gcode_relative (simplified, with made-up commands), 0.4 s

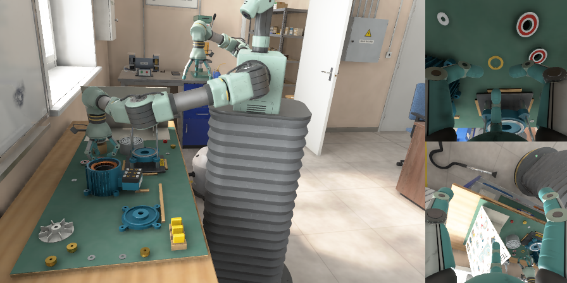R 333 -414 317, 0 0 -100, -23 97 0, 142, tips 0 -82 147, 71 41 147, -71 41 147. L 606 189 64, -1 0 -100, 73 -69 -1, 45, tips 0 31 133, 26 -15 133, -26 -15 133. Base. Camera 66 1212 576, 9 -93 -36, -99 -12 6

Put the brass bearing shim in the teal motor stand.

T2 G91 G1 X0.4 Y0.5 Z-0.9 A-0.1 B0.1 C0.4 S45.1
